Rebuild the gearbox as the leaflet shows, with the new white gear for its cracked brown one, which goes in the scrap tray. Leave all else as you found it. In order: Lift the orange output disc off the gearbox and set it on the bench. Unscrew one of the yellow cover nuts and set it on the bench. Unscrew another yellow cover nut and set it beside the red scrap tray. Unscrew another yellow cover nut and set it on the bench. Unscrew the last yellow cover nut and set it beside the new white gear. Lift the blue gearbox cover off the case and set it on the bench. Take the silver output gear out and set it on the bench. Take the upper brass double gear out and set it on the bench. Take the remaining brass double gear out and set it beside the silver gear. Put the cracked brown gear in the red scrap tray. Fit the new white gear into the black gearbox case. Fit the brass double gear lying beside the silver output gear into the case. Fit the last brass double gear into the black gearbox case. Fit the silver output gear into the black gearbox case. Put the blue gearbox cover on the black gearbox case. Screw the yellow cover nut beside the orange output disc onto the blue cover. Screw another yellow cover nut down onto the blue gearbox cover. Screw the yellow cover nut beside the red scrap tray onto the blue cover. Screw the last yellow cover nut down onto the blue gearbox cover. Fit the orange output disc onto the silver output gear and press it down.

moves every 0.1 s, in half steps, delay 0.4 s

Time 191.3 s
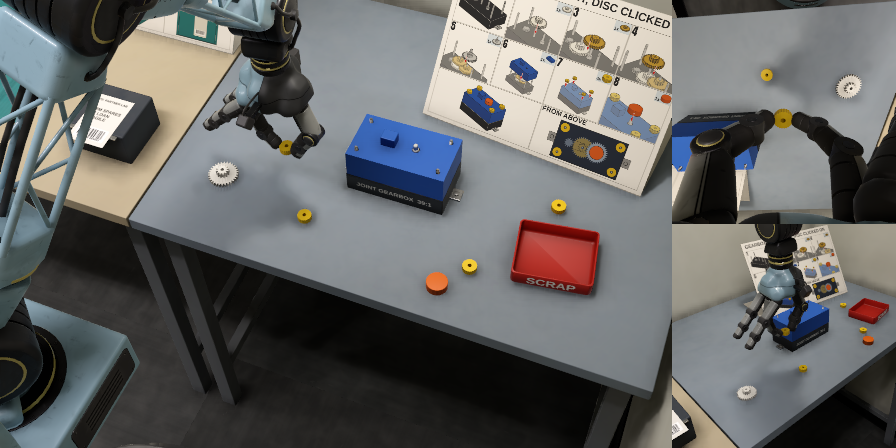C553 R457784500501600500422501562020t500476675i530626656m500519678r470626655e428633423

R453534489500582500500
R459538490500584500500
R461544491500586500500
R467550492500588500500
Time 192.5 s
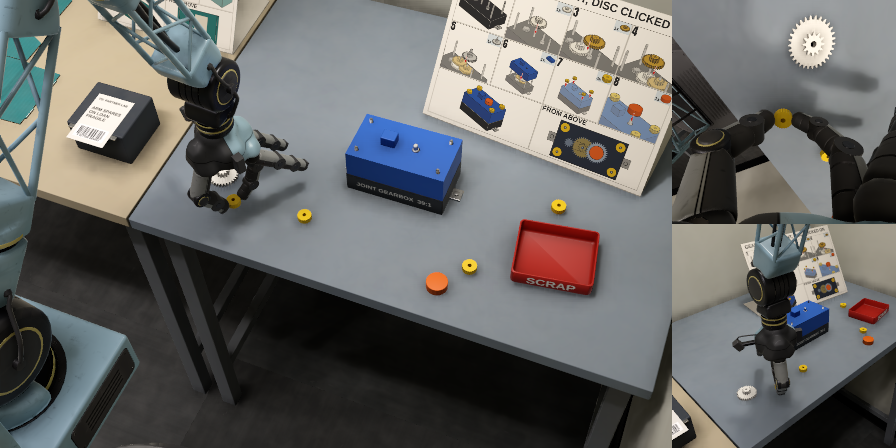C553 R435812494500600499587500550020t500476675i530626656m500519678r470626655e410638451

hold
hold
Rt500505499m500492498
Rt500501500m500499500
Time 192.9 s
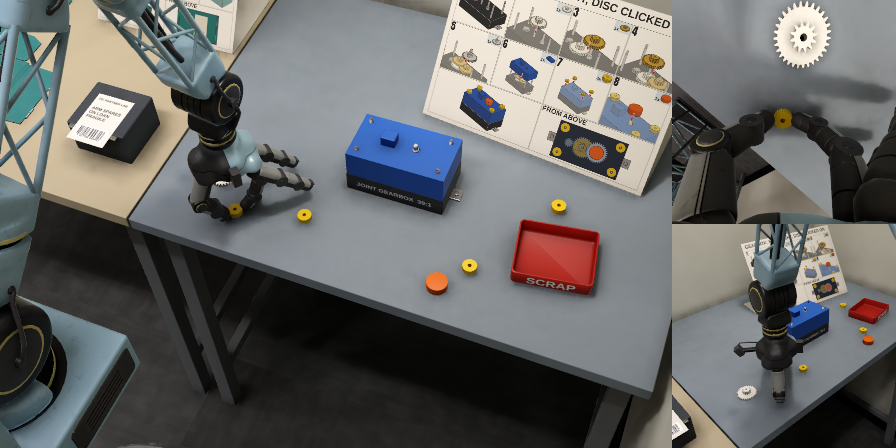C553 R435816494500600499589500546019t500476675i530626656m500519678r470626655e411641454

Rt500499500m500501500
R500502500500500500500
Rt500499500m500501500
Rt500499500m500501500
Rt500495500m500505500
Rt500492500i500499501m500510500r500499501
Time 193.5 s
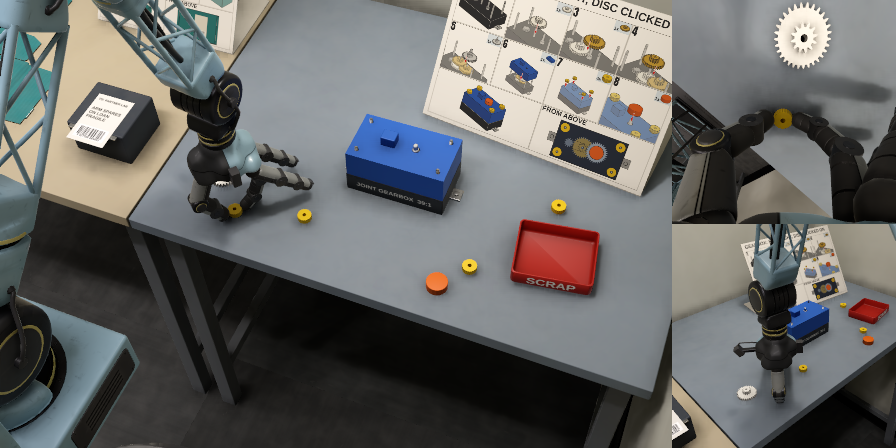C553 R435816494500600500589500546022t500475676i530626656m500520678r470626655e411640454

Rt500490500m500511500
Rt500491500m500510500
Rt500493501m500507501r500499501
Rt500498500m500502500
Rt500504500i500497502m500494499r500498502
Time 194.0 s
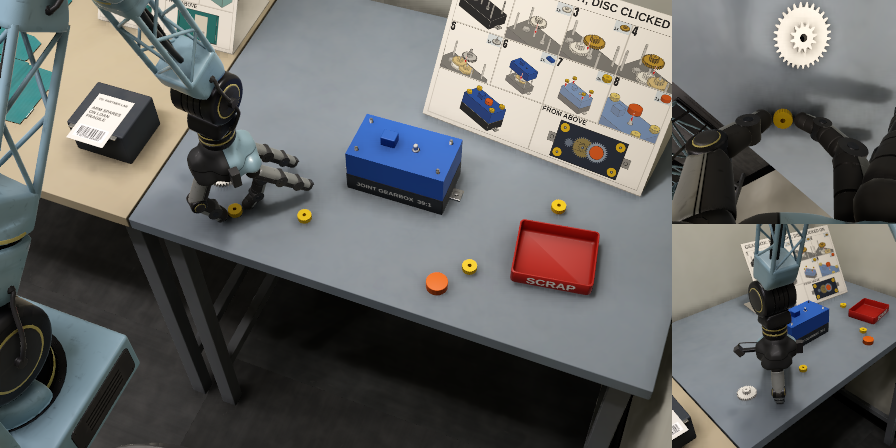C553 R435816494500600500589500545034t500470675i530625656m500527677r470626656e411641454

Rt500509498i500493506m500487497r500494505
Rt500511498i500493506m500485496r500491508
R500500500i500492506m500489497r500491507
R500492500t500498502i500505496m500508503r500505496
R500478500m500512504
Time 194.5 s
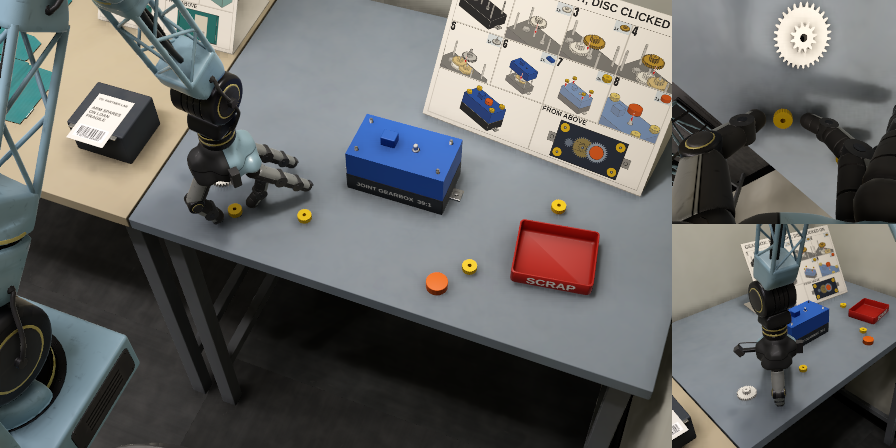C553 R435816494500600499589500545040t500466675i530623658m500529677r470624657e411641454

R504456501500484500500t500495502m500513504
R514426503500454500500m500505501
R531408507500430500500t500499500m500501500
R553410512500420500500m500498500
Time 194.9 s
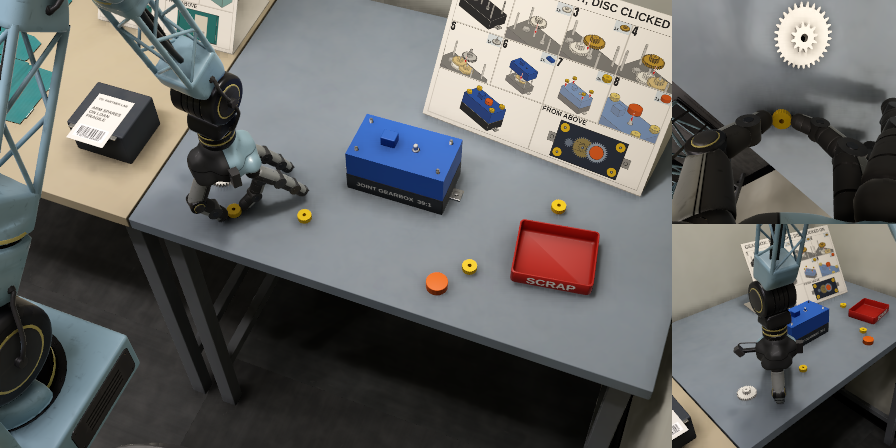C553 R435815494500600500589500546027t500472675i530620661m500522676r470620662e410639453

R570422516500418502500m500498500
R583438522500418502500
R590450521500420500500
R595462524498422500500
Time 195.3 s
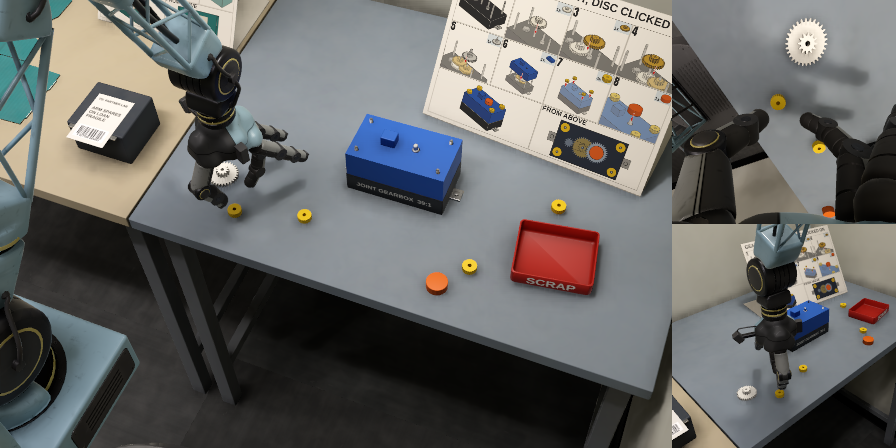C553 R439799495501600500566499575038t500469676i530625657m500530678r470623659e410631438

R597470525498422500500
R603478526500420500500
R605484525500420500500
R607490527500418500500e585542487
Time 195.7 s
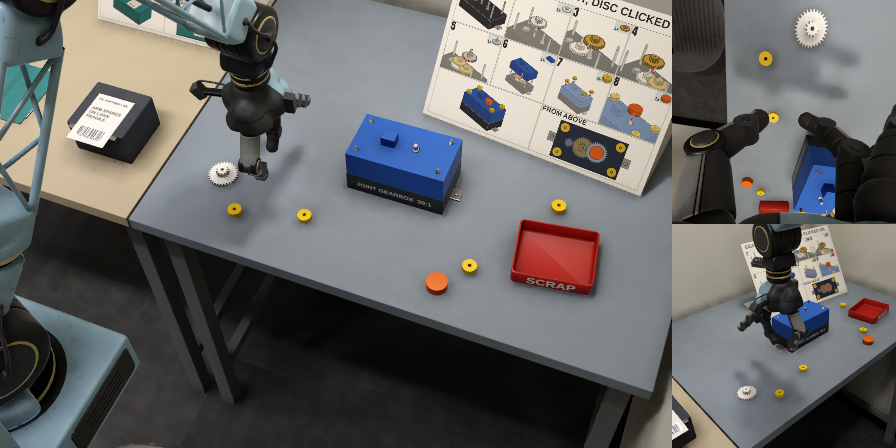C553 R457786500500600500512500599036t500469676i530625657m500529678r470623659e420632431

R604498529500418500500
R603508526500420500500
R593524524500422500500
R576536518502434499500
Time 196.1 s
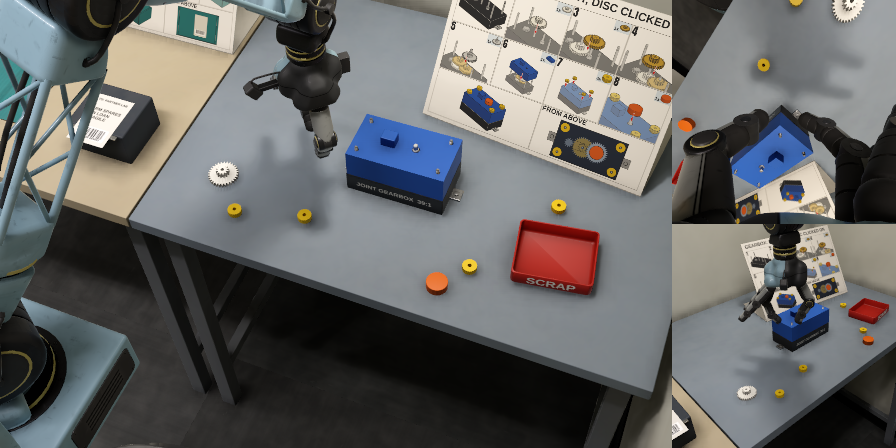C553 R479781505500600500453500589036t500469676i530625657m500528678r470623659e436639428

R543544508502464499500
R512540503
R498530501500500498500
R498518500
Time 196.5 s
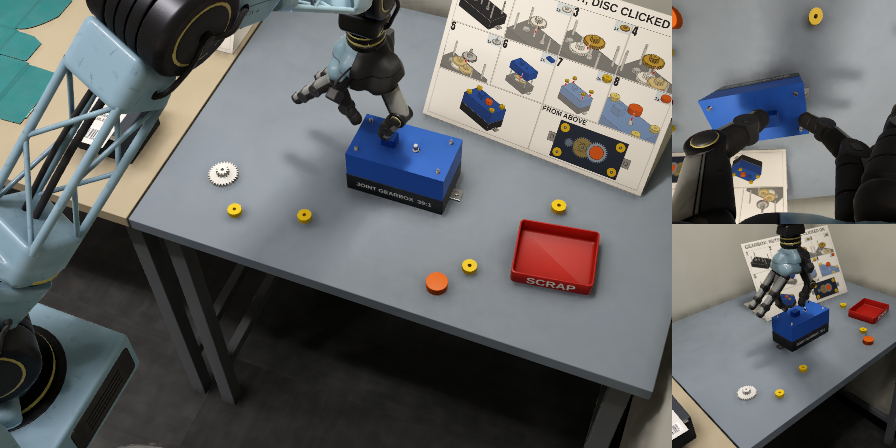C553 R499784511499600499412500547036t500469676i530625657m500528678r470623659e454652428

R498508500
hold
hold
R500500500
